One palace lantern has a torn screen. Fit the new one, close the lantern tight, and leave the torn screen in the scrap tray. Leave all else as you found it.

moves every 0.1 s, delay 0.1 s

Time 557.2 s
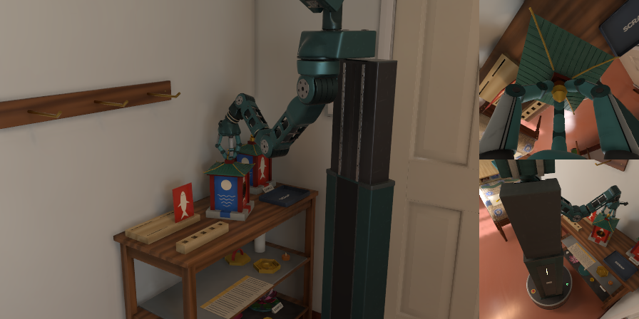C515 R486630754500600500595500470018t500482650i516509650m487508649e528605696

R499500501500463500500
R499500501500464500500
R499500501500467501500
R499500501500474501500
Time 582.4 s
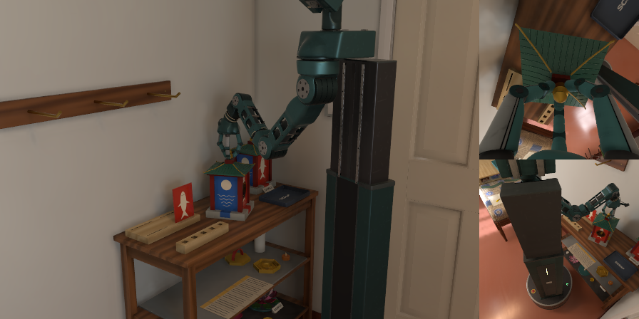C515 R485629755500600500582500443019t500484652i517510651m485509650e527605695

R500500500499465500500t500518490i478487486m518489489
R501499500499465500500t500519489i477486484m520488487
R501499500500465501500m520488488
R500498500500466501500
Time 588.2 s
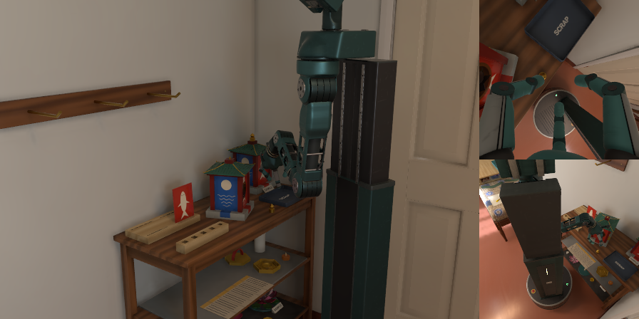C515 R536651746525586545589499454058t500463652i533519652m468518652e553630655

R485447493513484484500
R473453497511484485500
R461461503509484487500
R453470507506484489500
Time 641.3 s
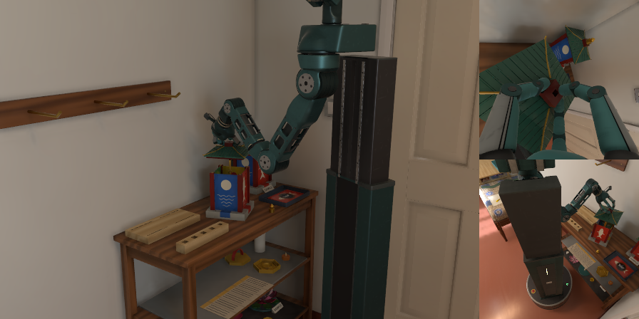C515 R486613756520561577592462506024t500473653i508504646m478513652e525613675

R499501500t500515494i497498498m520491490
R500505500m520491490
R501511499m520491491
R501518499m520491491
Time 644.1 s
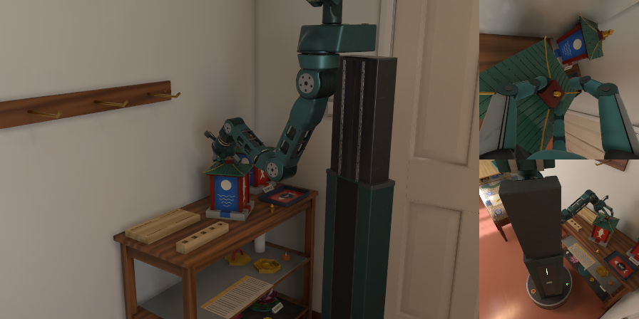C515 R486632756520561577593463506046t500468653i525515652m472516652e531618668

Rm498501500
hold
R500499500t500497500i503502500m497502500
R500493500t500494500i506503500m493504500
R501484500m495503500
R502469500500501501500m499501500
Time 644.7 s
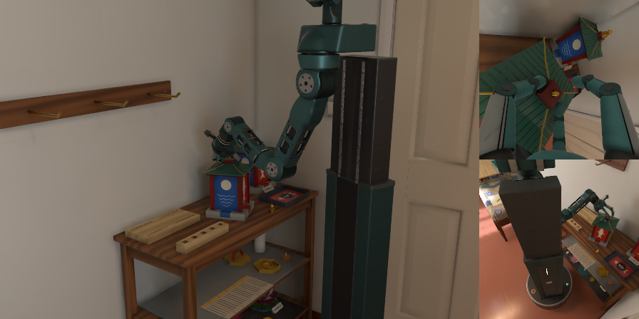C515 R486630756520561577593463506055t500465653i530517652m467519652e531618669

R506457500499502502500
R519456499496506506500m502499500
R534466497492510511500
R545489496490514514500
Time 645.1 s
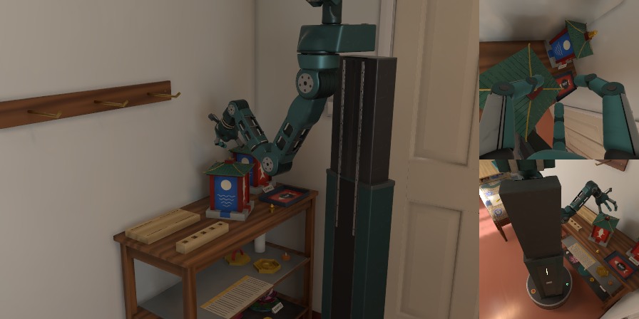C515 R492614755520565573595469502059t500463653i532519652m467519652e528615674

R551511496489516516500
R552525496489517516500
R550529496490516516500
R548531495490516515500
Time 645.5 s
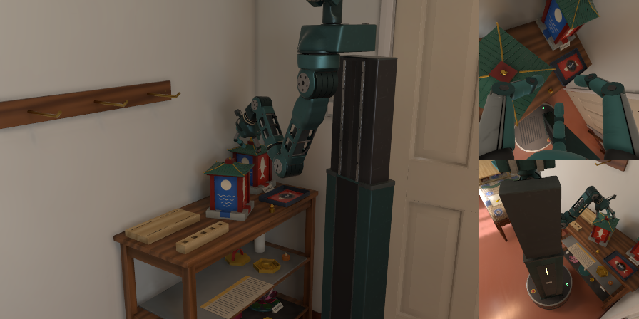C515 R513619752517580558598491483059t500463653i532519652m467519652e538618675

R546533496489516515500
R540539498488516514500
R533545501486517513500
R521551503485518511500
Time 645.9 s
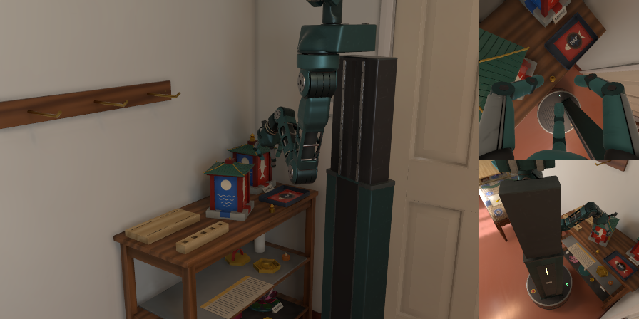C515 R531635750510591540591508460059t500463653i532519652m467519652e550622668

R510555506484517509500
R498556508484516507500
R491555509485514505500
R489553508486513504500
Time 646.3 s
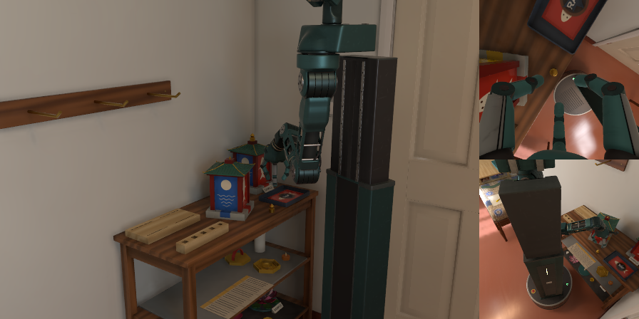C515 R534658752504599515577507437059t500463653i532519652m467519652e553622669

R491547507488511503500
R494535504493507502500
R497522502
R498510500500500500500
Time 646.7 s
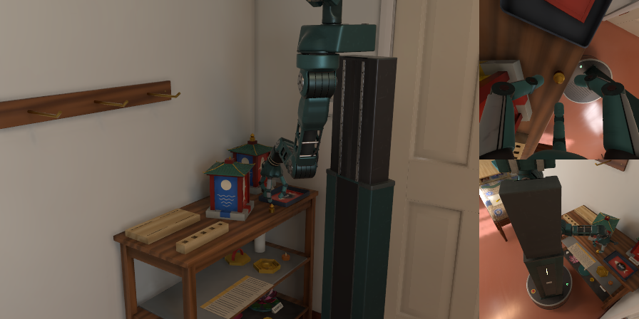C515 R531676754500600500568499427059t500463653i532519652m467519652e551619676

R499503499
R500500500
hold
R500501500t500503500i498499500m502499500
R500505499500500501500t500509500i493496500m507496500
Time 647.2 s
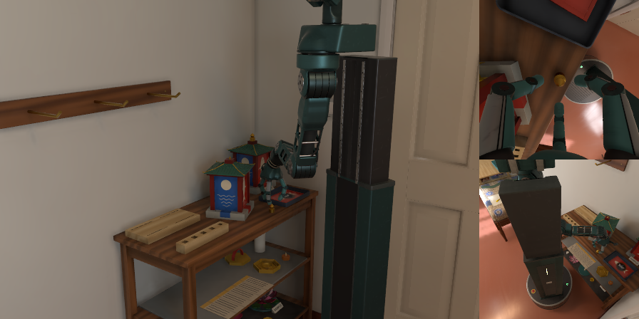C515 R530678754501600500568499427059t500463653i532519652m467519652e551619676

R501511498t500503500i499499500m502499500
R501518499t500505498i493496498m507496498
R501523499t500503500i498499500m502499500
R500521500t500505500i496498500m504498500
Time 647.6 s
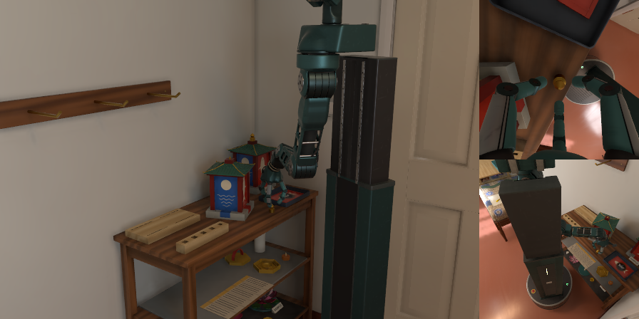C515 R530683754500600500568500427049t500468652i529516652m471516652e551619676

R500515500t500503501i497499501
R500507500t500503500i497498500m503498500
Rt500504498i495497498m505497498
Rt500511496i488493495m513493495
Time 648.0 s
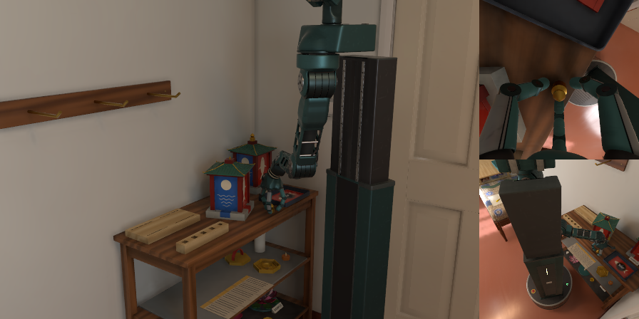C515 R530689754500600500568500427040t500473652i524514652m475514652e551619677

Rt500501500i499500500m500500501
R500500500t500503500i496497499m504498499
Rt500498501i501501501m499501501
Rt500508497i489494495m511493495
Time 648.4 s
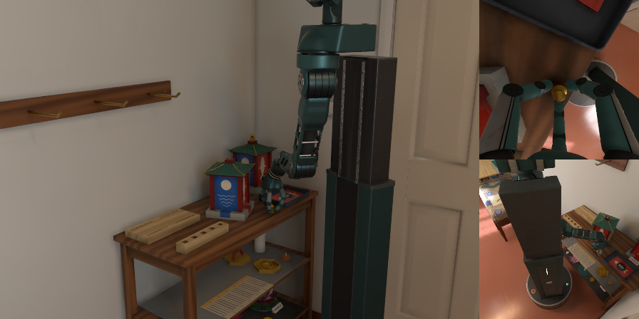C515 R531689754500600500568500427028t500478651i519511651m480511651e551619677

Rt500516493i480489489m520489489
Rt500498502i504502503m496503503
Rt500503499i496498499m504498499
Rt500510495i486492493m514492493
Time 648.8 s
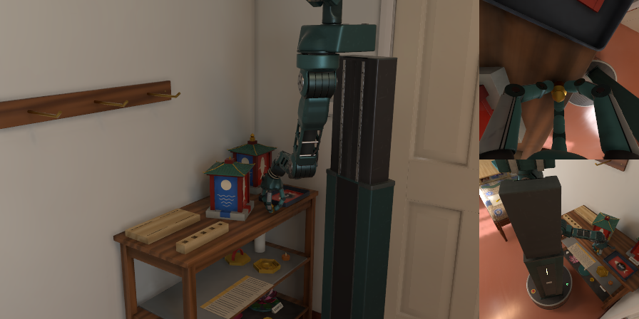C515 R531689754500600500568500427021t500481651i516509650m484509650e551619677

Rt500518490i477487485m523487485
Rt500516491i479488486
R500496500m521488487
R500490500t500515493i480488487
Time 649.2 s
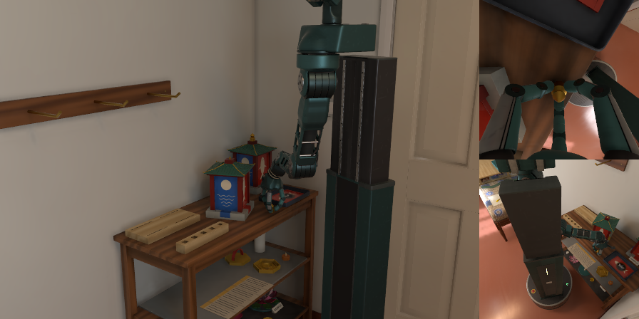C515 R531689754500600500568500427020t500482650i516509650m484509650e551619677

R500482500
R500478500
R500481500
R500487500
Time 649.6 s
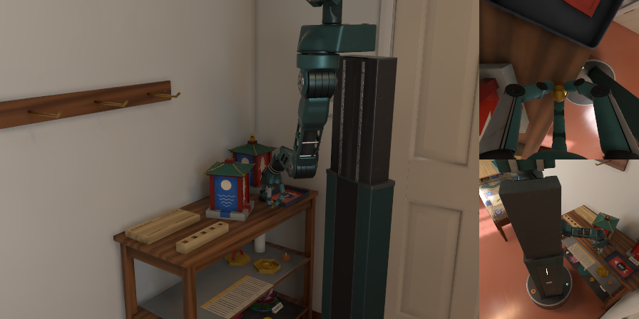C515 R530683754500600500568500427020t500481650i515509650m484509650e552619676

R500493500
hold
hold
hold
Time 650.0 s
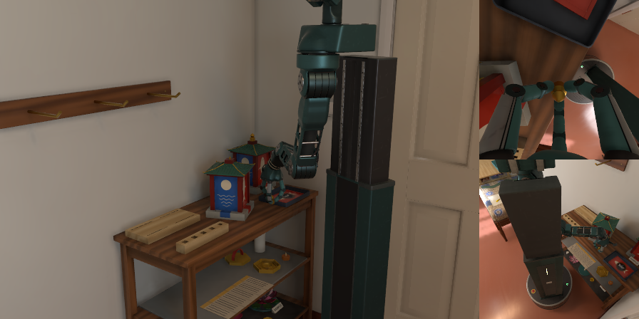C515 R530679754500600500568500427020t500481650i515509650m484509650e552619675

R504493499
R508483497
R514469495
R518457493500498501500
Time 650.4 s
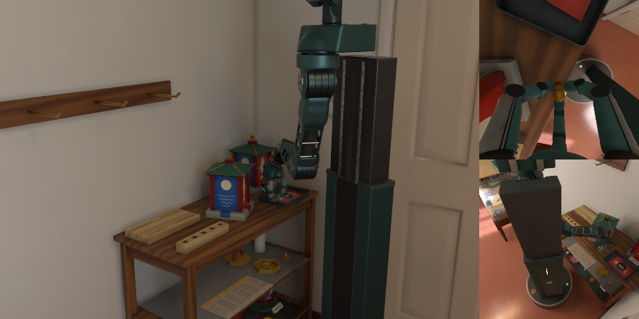C515 R533675753500600500568500427020t500481650i515509650m484509650e552620675

R513448493500494501500
R503443495500489500500
R488443498500483499500
R474448501499478499500
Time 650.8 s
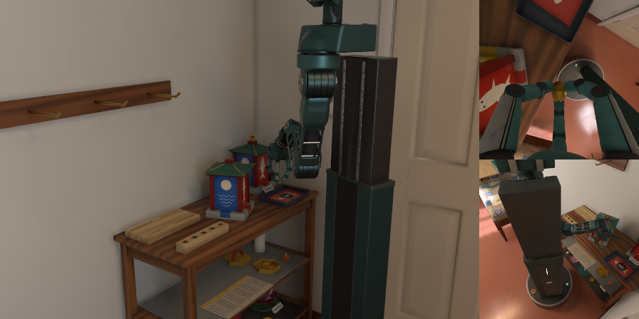C515 R536652750499600501576502435020t500481650i515509650m484509650e554619676

R462454504499475500500
R454460506499473500500
R451464506499472500500
R450466506500472500500
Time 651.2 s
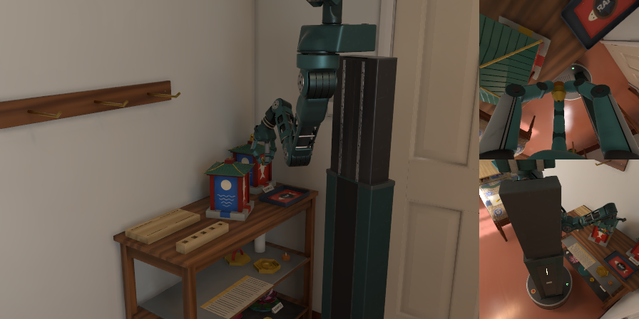C515 R520634752500600500594500467020t500481650i515509650m484509650e548612689

R449467506500472500500
R449469505500471501500
R449476502500470501500
R452484500500471500500
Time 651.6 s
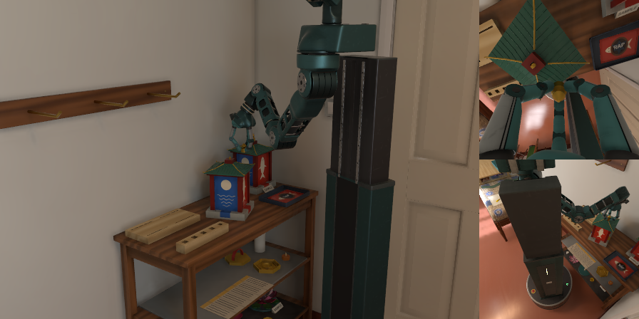C515 R498620755500600500600500509020t500481650i515509650m484509650e536598702

R466495499500479500500
R482504499500488501500
R495506499
hold
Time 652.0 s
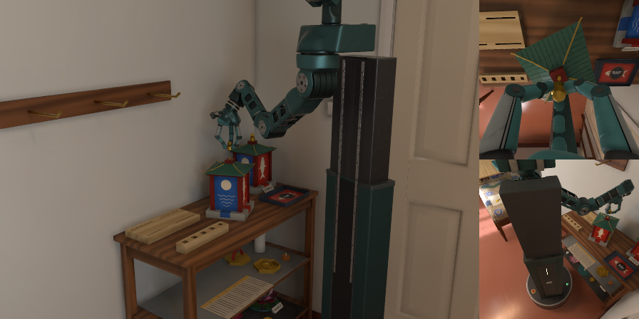C515 R486619755500600500593500536020t500481650i515509650m484509650e527589706

hold
hold
R500508500
R500515500
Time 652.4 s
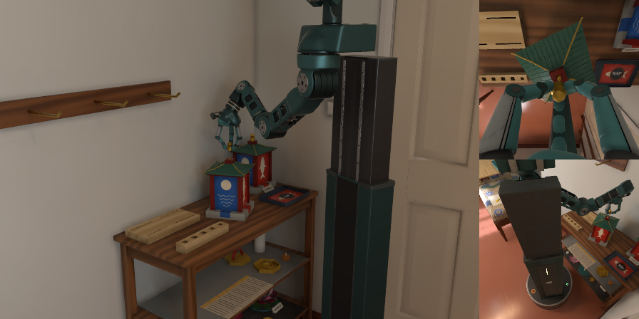C515 R486620755499600500593501536020t500481650i515509650m484509650e527589706

R501518500
R501515500
R501512500
R500508499
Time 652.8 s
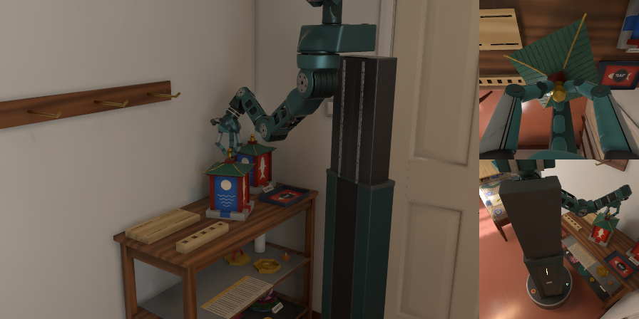C515 R486627755499600500594501535020t500481650i515509650m484509650e528591705

R500504499
hold
hold
R500502500500505500500
R500502500500511500500
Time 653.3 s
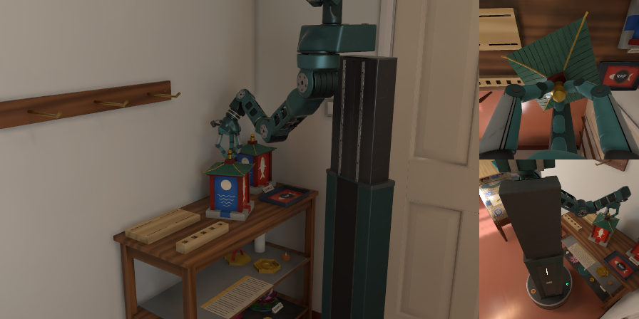C515 R486628755499600500594501535020t500482650i515509650m484509650e528592704

R500503500500520500500
R500504500500528500500
R500504499500532500500
R500503499500534499500
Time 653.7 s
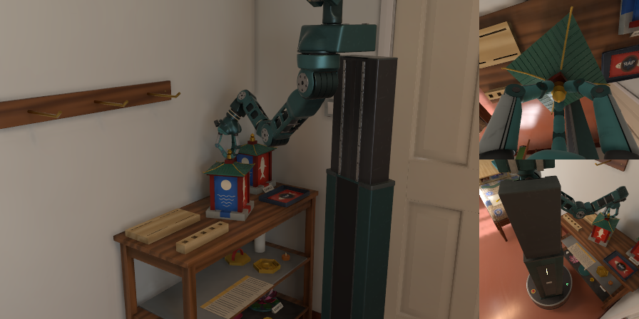C515 R486628755499600500600501509020t500482650i515509650m484509650e529596701

R500503500500535499500
R500503500500535500500
R500503499500534500500
R500503499500532500500
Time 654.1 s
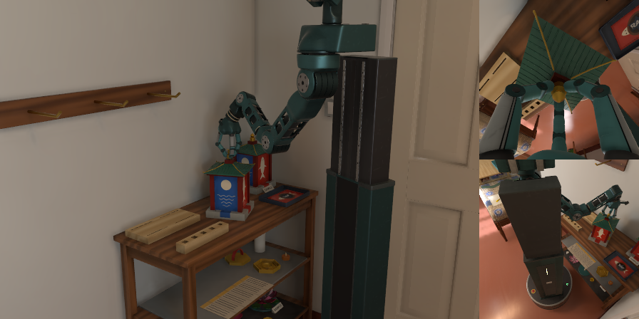C515 R486628755499600500592501461020t500482650i515509650m484509650e529601696

R500503500500525500500
R499503500500516500500
R500503500500508500500
hold
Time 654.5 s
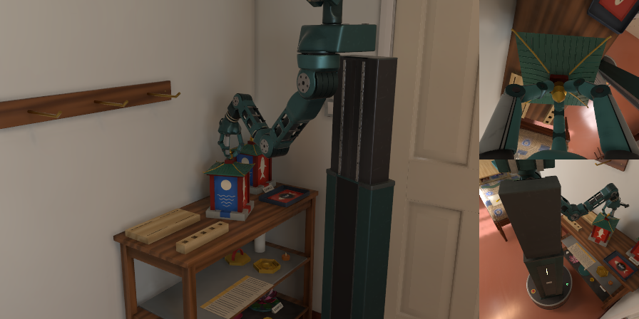C515 R486629755499600501572501431020t500482650i515509650m484509650e527603692

Ri480490488m521488487
Ri480490488
Rt500511495i484492492m516491491
R500502500t500504498i494497497m506497497
R500501500t500499500i501500500m499500500
R500501499501498500500t500499500
R501501499501496502500t500498500i501501500m499501500
